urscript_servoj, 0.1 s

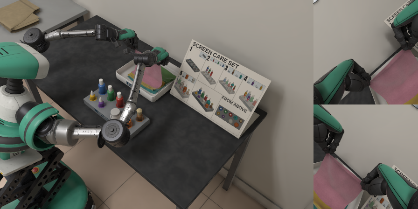R joints 129 66 -81 89 81 -57 18, 710 -332 172, 34 7 -94, 93 14 35, 0, tips 14 43 125, 22 49 125, 4 52 126, -13 47 122, -27 49 110. L joints 135 -4 -90 55 65 -61 55, 729 -160 172, 34 -11 -94, -90 24 -35, 0, tips 14 -41 125, 23 -51 126, 3 -50 125, -13 -47 122, -27 -49 109. Torso joints 61. Base. Camera -169 -1016 1124, 52 41 -75, 63 -78 1
servoj([2.2579, 1.1468, -1.4212, 1.5516, 1.4161, -1.0017, 0.3092]) # right
rq_move(255) # right
set_thumb([0.014, 0.043, 0.125]) # right
set_index([0.022, 0.049, 0.125]) # right
set_middle([0.004, 0.052, 0.126]) # right
set_ring([-0.013, 0.047, 0.122]) # right
set_little([-0.027, 0.049, 0.110]) # right
servoj([2.3565, -0.0758, -1.5766, 0.9625, 1.1396, -1.0565, 0.9519]) # left
rq_move(255) # left
set_thumb([0.014, -0.041, 0.125]) # left
set_index([0.023, -0.051, 0.126]) # left
set_middle([0.003, -0.050, 0.125]) # left
set_ring([-0.013, -0.047, 0.122]) # left
set_little([-0.027, -0.049, 0.109]) # left
set_torso([0.061])
set_base([0.000, 0.000, 0.0000])

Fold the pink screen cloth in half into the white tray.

servoj([2.2508, 1.1501, -1.4221, 1.5555, 1.4072, -0.9841, 0.3115]) # right
set_thumb([0.016, 0.054, 0.121]) # right
set_index([0.021, 0.044, 0.123]) # right
set_middle([0.004, 0.047, 0.124]) # right
servoj([2.3522, -0.0813, -1.5774, 0.9511, 1.1387, -1.0520, 0.9466]) # left
rq_move(254) # left
set_thumb([0.016, -0.054, 0.120]) # left
set_index([0.020, -0.042, 0.123]) # left
set_middle([0.004, -0.046, 0.124]) # left
